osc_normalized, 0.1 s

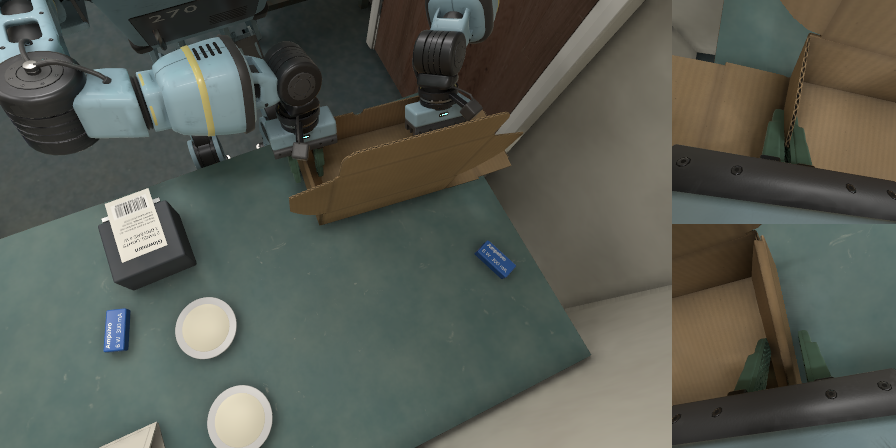R 499 68 53, 30 -2 -95, -10 -99 -1, 33. L 558 321 22, 54 -6 -84, -11 -99 1, 3. Base. Camera 820 -54 738, -28 18 -94, 41 91 5

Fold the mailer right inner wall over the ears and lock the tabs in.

[0.004, -0.001, 0.011, -0.005, 0.014, -0.001, 0.37, 0.000, 0.000, 0.000, 0.000, 0.000, 0.000, 0.93, 0.000, 0.000, 0.000]
